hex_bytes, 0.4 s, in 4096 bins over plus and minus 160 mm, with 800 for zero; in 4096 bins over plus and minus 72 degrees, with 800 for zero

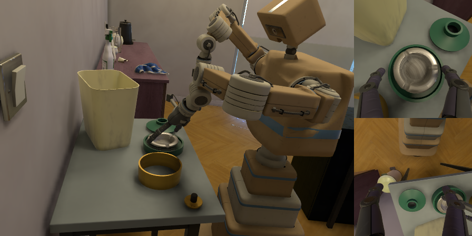R 127 362 1075, 0 100 0, -1 0 -100, 126, tips 0 -74 146, 0 74 147. L -2 442 891, -42 83 36, 65 0 76, 126, tips 0 72 146, 0 -71 147. Base. Camera 503, 4 38 92, 99 -10 0

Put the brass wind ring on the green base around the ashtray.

8028037FF80080080000080080080080080080066C4A358A84D7E2790015800800800800800800800800800
